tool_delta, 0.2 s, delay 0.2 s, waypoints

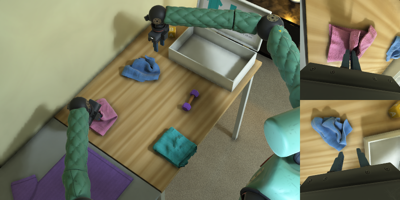R -15 1508 1399, 0 100 0, 60 0 80, 41. L -311 1616 1057, 23 91 34, 49 -41 77, 5. Base. Camera 1670, -3 81 58, 100 4 0

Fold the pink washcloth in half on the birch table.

R500500500 L501474509494499500502 B500500500
